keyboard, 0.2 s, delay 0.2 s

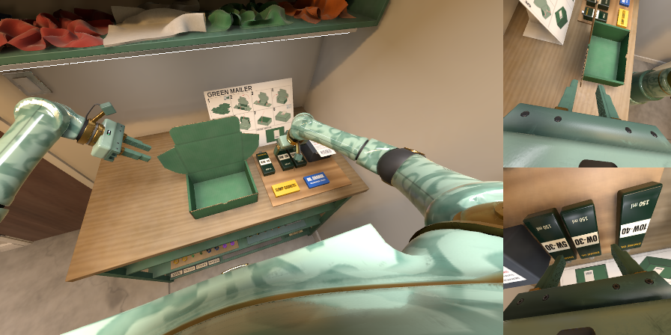R 156 574 523, -9 94 33, -96 1 -29, 85. L -338 404 357, 57 79 20, 30 2 -95, 35. Base. Camera 1515, 0 80 59, 100 0 0

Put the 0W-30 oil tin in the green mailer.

R> a1 f21 s6 q1 x40
